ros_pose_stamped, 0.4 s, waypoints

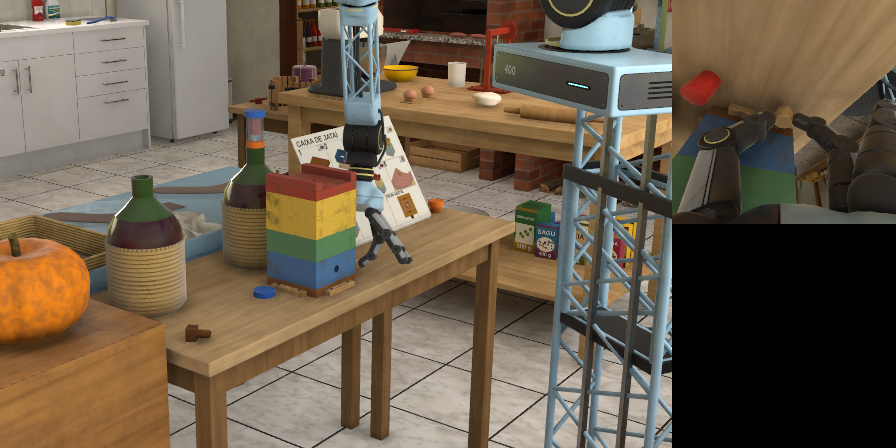R 285 -493 37, 18 22 -96, -78 62 0, 20, tips 0 -23 175, 30 118 163, 0 20 177, -30 119 162. Base. Camera 1169 1483 752, -38 -88 -28, -92 39 1
pose: {position: {x: 0.2851, y: -0.4928, z: 0.0368}, orientation: {x: -0.430, y: 0.891, z: 0.064, w: 0.129}}
gripper: {position: 0.0204}
thumb: {thumb_x: 0.0000, thumb_y: -0.0232, thumb_z: 0.1750}
index: {index_x: 0.0303, index_y: 0.1182, index_z: 0.1627}
middle: {middle_x: 0.0000, middle_y: 0.0205, middle_z: 0.1770}
ring: {ring_x: -0.0303, ring_y: 0.1189, ring_z: 0.1617}
base: {forward: 0.0000, left: 0.0000, turn_left: 0.000}

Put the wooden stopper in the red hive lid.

pose: {position: {x: 0.2824, y: -0.4939, z: 0.0508}, orientation: {x: -0.431, y: 0.891, z: 0.067, w: 0.127}}
gripper: {position: 0.0054}
thumb: {thumb_x: 0.0000, thumb_y: 0.0030, thumb_z: 0.1633}
index: {index_x: 0.0303, index_y: 0.1066, index_z: 0.1710}
middle: {middle_x: 0.0000, middle_y: -0.0185, middle_z: 0.1564}
ring: {ring_x: -0.0303, ring_y: 0.1061, ring_z: 0.1703}
